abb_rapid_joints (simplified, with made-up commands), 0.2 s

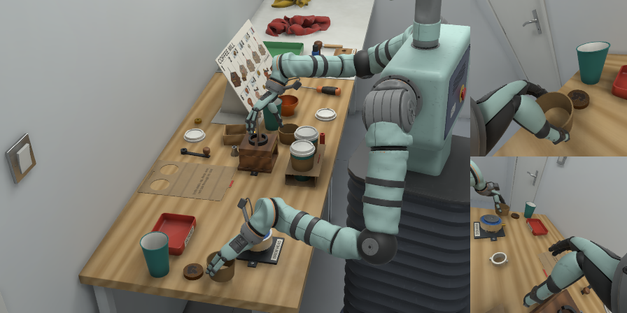R joints 47 30 -42 95 87 -77 33, 462 -7 205, -23 21 -95, 67 74 0, 81, tips 13 -11 103, 18 89 104, 4 89 105. L joints -12 32 -3 109 13 -79 129, 376 447 56, 48 -9 -87, -18 -98 0, 71, tips 13 1 104, 17 -84 105, 3 -81 105. Torso joints 357. Base. Camera -322 1490 1182, 44 -72 -54, -87 -48 -6
T_ROB_R: MoveAbsJ [47.2,30.1,-42.2,94.5,87.2,-77.2,33.5], v10, fine, tool0;
T_ROB_R: g_MoveTo 80.6;
T_ROB_R: Set_thumb [12.9,-10.6,103.1];
T_ROB_R: Set_index [18.0,89.0,103.9];
T_ROB_R: Set_middle [3.7,89.3,105.3];
T_ROB_L: MoveAbsJ [-11.7,31.7,-2.9,108.7,12.9,-79.0,128.6], v10, fine, tool0;
T_ROB_L: g_MoveTo 70.6;
T_ROB_L: Set_thumb [12.5,0.9,104.0];
T_ROB_L: Set_index [17.5,-84.0,105.3];
T_ROB_L: Set_middle [3.4,-80.8,105.4];
Set_torso [356.9];
Set_base [0.0,0.0,0.0];

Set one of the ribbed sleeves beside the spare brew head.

T_ROB_R: Set_thumb [12.8,-11.3,103.0];
T_ROB_R: Set_index [17.9,89.1,103.9];
T_ROB_R: Set_middle [3.8,89.5,105.3];
T_ROB_L: MoveAbsJ [-11.6,31.2,-3.8,106.3,10.8,-76.4,128.8], v80, fine, tool0;
T_ROB_L: g_MoveTo 67.7;
T_ROB_L: Set_thumb [12.6,-0.7,104.2];
T_ROB_L: Set_index [17.4,-81.9,105.7];
T_ROB_L: Set_middle [3.4,-81.0,105.4];
